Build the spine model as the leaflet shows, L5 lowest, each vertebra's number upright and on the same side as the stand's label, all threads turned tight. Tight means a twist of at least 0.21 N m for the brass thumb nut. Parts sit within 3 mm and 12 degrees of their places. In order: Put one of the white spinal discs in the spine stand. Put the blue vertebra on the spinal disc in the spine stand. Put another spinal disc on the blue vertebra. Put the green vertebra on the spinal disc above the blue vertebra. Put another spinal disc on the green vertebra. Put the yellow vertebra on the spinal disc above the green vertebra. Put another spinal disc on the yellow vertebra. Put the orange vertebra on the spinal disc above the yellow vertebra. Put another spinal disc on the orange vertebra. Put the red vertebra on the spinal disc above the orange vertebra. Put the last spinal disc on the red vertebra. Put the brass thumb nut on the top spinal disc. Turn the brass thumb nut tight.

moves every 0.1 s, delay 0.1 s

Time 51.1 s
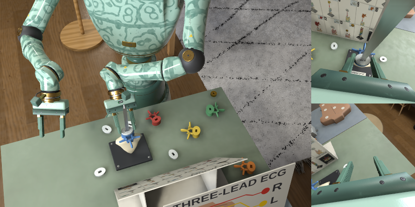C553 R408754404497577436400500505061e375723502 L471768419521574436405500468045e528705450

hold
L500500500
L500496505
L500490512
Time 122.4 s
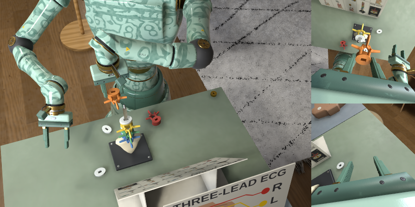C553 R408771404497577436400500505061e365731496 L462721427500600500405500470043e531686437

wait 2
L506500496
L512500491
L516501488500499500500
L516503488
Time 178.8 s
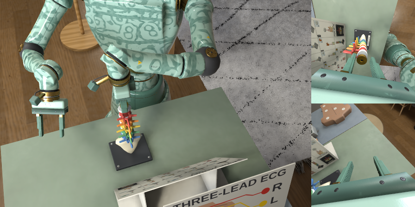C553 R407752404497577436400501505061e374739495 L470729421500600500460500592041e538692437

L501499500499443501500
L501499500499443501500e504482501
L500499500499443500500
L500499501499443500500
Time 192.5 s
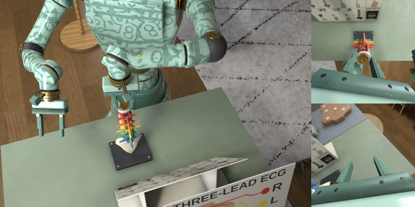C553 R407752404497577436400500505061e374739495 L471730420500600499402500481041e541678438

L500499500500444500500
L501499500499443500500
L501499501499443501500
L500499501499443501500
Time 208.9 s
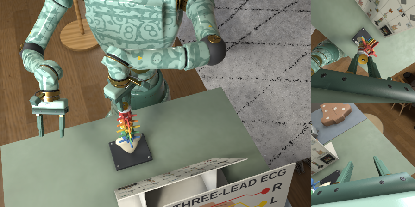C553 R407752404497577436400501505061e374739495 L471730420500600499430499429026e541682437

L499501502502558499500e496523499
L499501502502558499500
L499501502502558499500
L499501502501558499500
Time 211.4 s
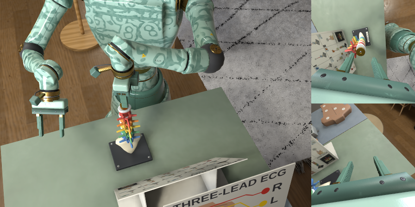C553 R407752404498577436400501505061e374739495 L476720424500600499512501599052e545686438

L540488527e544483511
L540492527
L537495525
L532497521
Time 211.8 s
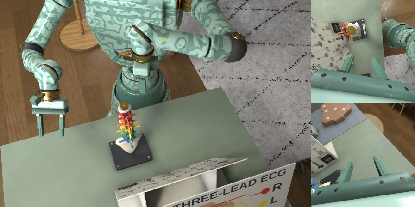C553 R407752404498577436400501504061e374739495 L490716433500600499512501599052e559682441

L525499516
L518500513
L512500509
L508499505501500500500
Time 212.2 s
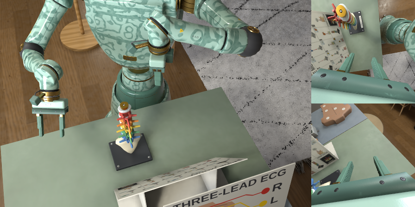C553 R408752404498577436400501505061e374739495 L501715440500600499512501599052e570681446

L504499503
hold
hold
hold
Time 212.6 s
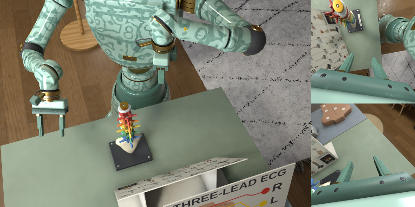C553 R407752404497577436400500505061e374739495 L503715441500600500512500599052e572681447

L500500500
hold
hold
hold
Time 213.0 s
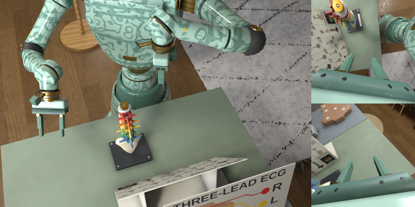C553 R407752404497577436400500505061e374739495 L503715441500600500512500599052e572681447

hold
hold
hold
hold
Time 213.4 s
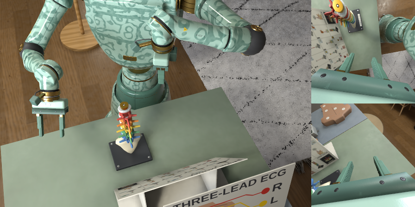C553 R407752404497577436400501505061e374739495 L503715441500600500512500599052e572681447

done
